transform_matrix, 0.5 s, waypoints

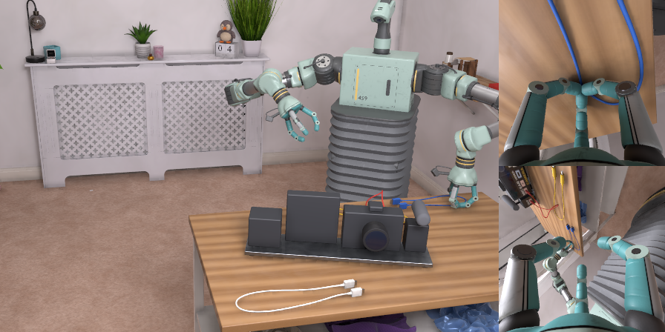R 414 -178 190, 26 70 -67, -93 -1 -37, 56, tips 0 -36 147, 31 18 146, -31 18 147. L 421 362 0, 1 0 -100, -81 -59 0, 1, tips 0 8 133, 7 -4 133, -7 -5 133. Base. Camera 2399 328 854, -88 -32 -36, -35 94 2
right matrix: 0.267 -0.929 0.257 0.414 -0.717 -0.013 0.697 -0.178 -0.644 -0.371 -0.669 0.190; gripper: 0.056; thumb: 0.000 -0.036 0.147; index: 0.031 0.018 0.146; middle: -0.031 0.018 0.147
left matrix: 0.588 -0.809 0.007 0.421 -0.809 -0.588 -0.001 0.362 0.005 -0.004 -1.000 0.000; gripper: 0.001; thumb: 0.000 0.008 0.133; index: 0.007 -0.004 0.133; middle: -0.007 -0.005 0.133
base: 0.000 0.000 0.000

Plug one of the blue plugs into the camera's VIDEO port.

right matrix: 0.266 -0.929 0.256 0.414 -0.717 -0.013 0.697 -0.178 -0.644 -0.369 -0.670 0.190; thumb: 0.000 -0.035 0.147
left matrix: 0.588 -0.809 0.003 0.419 -0.809 -0.588 -0.002 0.361 0.004 -0.001 -1.000 0.011; gripper: 0.012; thumb: 0.000 -0.009 0.119; index: -0.015 0.009 0.111; middle: 0.015 0.008 0.111
